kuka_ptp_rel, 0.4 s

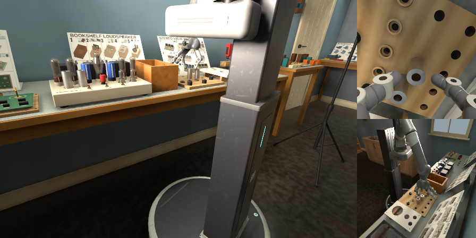R joints 57 46 15 106 -31 36 -42, 434 -371 914, -1 0 -100, 100 10 0, 47, tips 0 -36 175, 30 124 157, 0 34 178, -30 125 157. Torso joints 884. Base. Camera -289 625 1086, 57 -71 -41, -77 -64 4

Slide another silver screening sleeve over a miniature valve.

PTP_REL {A1 -0.47, A2 1.46, A3 -0.56, A4 -0.42, A5 -0.10, A6 -1.26, A7 0.73}
GRIP(23.0)
SET_thumb({thumb_x 0.0, thumb_y 12.2, thumb_z -2.3})
SET_index({index_x 0.0, index_y -4.2, index_z 2.9})
SET_middle({middle_x 0.0, middle_y -18.1, middle_z -5.2})
SET_ring({ring_x 0.0, ring_y -3.7, ring_z 3.6})
